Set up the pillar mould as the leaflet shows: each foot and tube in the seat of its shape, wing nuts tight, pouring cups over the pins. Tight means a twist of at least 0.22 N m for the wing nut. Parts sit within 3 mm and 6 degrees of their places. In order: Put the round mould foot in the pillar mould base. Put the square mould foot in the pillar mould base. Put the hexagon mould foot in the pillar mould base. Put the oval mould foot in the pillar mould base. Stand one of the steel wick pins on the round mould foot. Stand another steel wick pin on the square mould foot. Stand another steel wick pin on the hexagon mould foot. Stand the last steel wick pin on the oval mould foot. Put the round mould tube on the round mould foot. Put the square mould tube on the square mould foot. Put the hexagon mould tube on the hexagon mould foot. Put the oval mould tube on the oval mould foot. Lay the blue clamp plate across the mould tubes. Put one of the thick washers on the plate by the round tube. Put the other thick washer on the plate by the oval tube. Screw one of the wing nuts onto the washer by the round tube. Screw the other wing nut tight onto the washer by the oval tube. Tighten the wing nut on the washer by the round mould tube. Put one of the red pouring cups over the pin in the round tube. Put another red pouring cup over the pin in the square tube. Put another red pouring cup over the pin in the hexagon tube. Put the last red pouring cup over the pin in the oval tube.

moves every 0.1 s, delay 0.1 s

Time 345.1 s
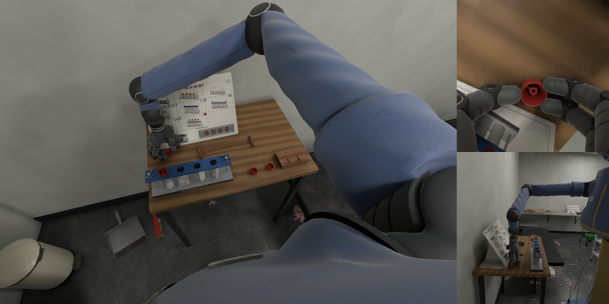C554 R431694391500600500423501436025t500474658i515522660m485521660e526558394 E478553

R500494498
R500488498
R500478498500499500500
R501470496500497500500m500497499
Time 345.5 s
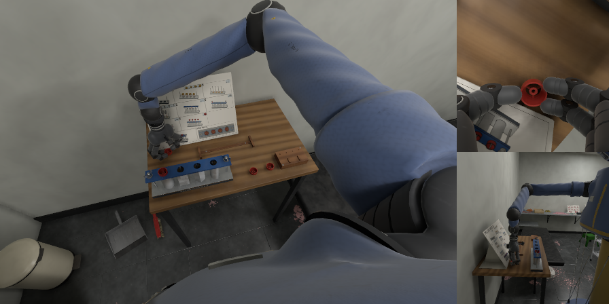C554 R431689390500600501423500436025t500474658i515522660m485521660e527555394 E478553

R504460490500493500500
R507454483500488499500e507466501
R511454475500481499500t500503499i500497498e508461500
R515459467500474499500t500504499i500496498
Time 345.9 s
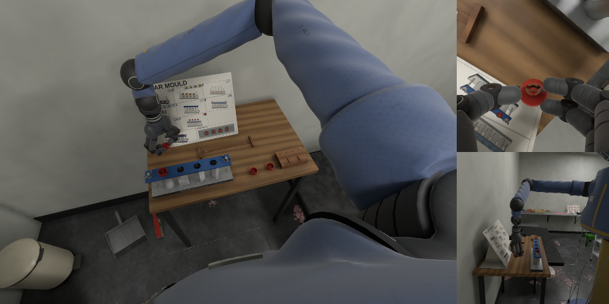C554 R434671384500600501436501423025t500474658i515522660m485521660e531541394 E478553

R518467460500468499500
R520473457499464499500
R521478455499463499500e508478498
R520480456499464499500e507479498
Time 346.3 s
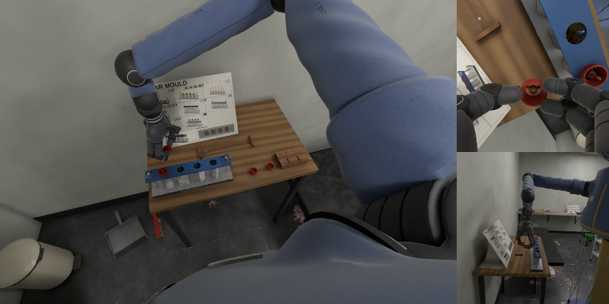C554 R442659367499600501482501402024t500475658i515522660m485521660e536529394 E478553

R517484462499469499500e505484498
R513488469500476499500e502487498
R509491479500484499500
R505494487499490499500
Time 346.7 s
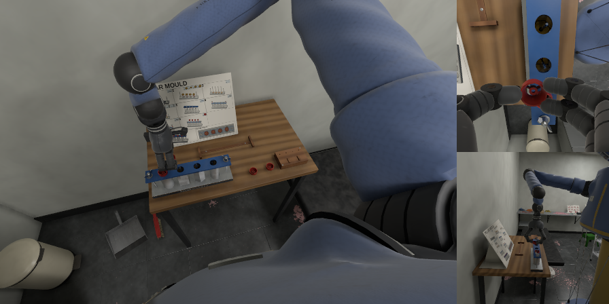C554 R448654354499600502519502402024t500475658i515522660m485521660e537523393 E478553

R502497493
hold
R500499498500499500500
hold
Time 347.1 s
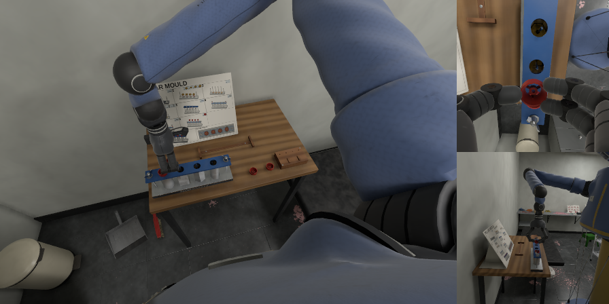C554 R449653352500600501523501403024t500475658i515522660m485521660e537522393 E478553

hold
R499499499
hold
R503500499
R507502499
R509502499
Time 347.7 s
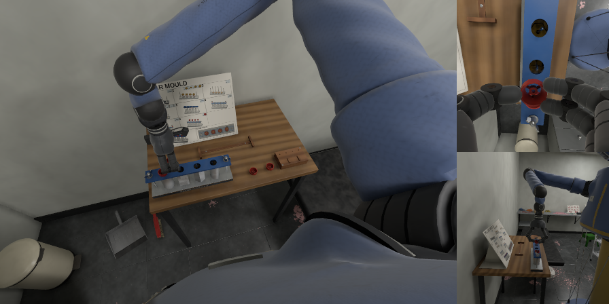C554 R450654352500600501524501403024t500475658i515522660m485521660e539523393 E478553

R508502499
R507502498500500499500
R505503498
R503503499
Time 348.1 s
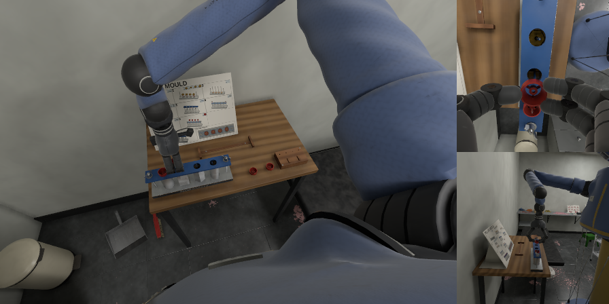C554 R453655352500600500524500403024t500475658i515522660m485521660e540524393 E478553

R501503499
R500505499
R499508499
R499508499
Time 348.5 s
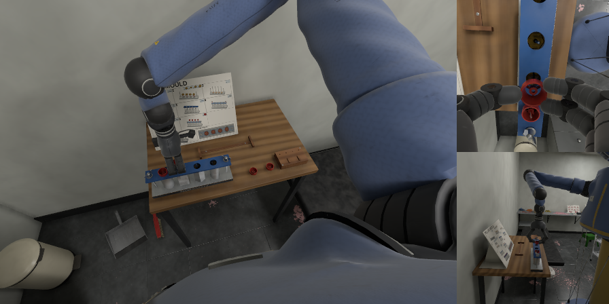C554 R454658352500600500524500403024t500475658i515522660m485521660e540526394 E478553

R499505498
R499503498
R500503498
R500503499
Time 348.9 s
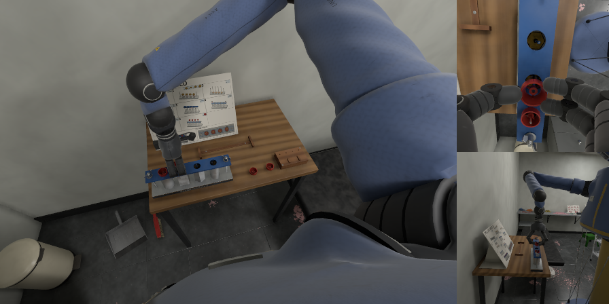C554 R454661352500600500524500403024t500475658i515522660m485521660e540528394 E478553

R499503499
R499503499
R499504499
R499505499
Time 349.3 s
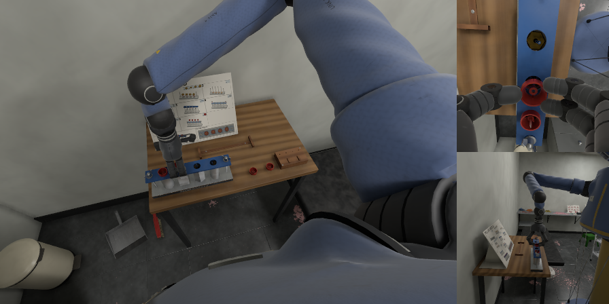C554 R454662352500600500524500403024t500475658i515522660m485521660e540529394 E478553

R499506499
R499505498
R499505498e501503501
R500505498e502503501
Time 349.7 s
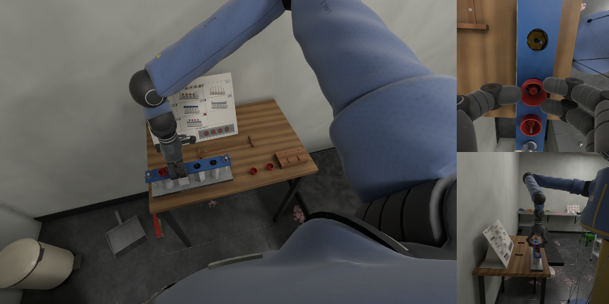C554 R454665352500600500524500403024t500475658i515522660m485521660e539531395 E478553

R500505499e502505501
R499504499e502505501
R499503498e502504501
hold
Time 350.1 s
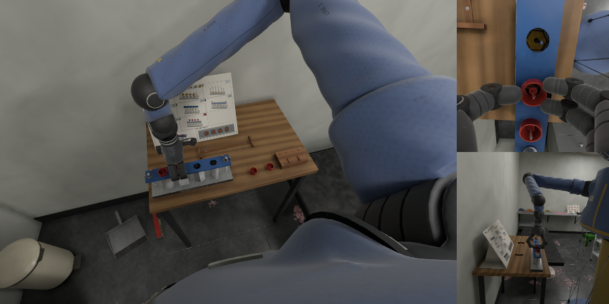C554 R454667353500600500524500403024t500475658i515522660m485521660e539532395 E478553

Rt500503500
hold
hold
Rt500502499i500498499m500499499
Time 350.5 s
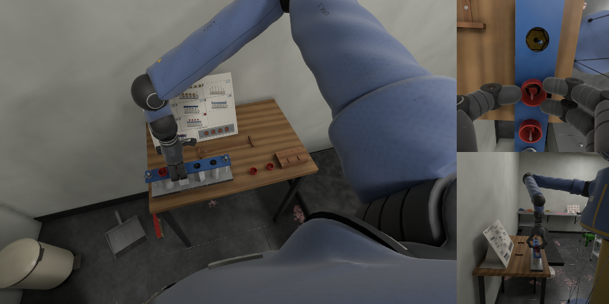C554 R454668352500600500524500403025t500474659i515521660m485521660e539532395 E478553

R499499499t500500499i500499500m500499500
Rt500498500i500502500m500502500
R500497498t500497500i500503500m500503500
R500493498t500496500i500505500m500505500
R500488499t500493500i500509500m500510500
